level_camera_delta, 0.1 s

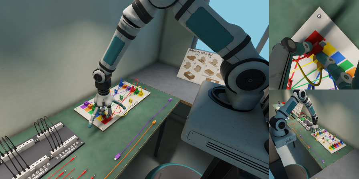R -129 545 577, 0 100 0, -68 0 73, 82, tips 0 -18 146, 111 -36 130, 6 10 146, -69 95 129, -110 -36 131. Base. Camera 1367, 4 54 84, 100 -7 0

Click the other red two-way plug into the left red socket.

R500504500500500500485t500503499i500501500m499495498r500500500l498499498
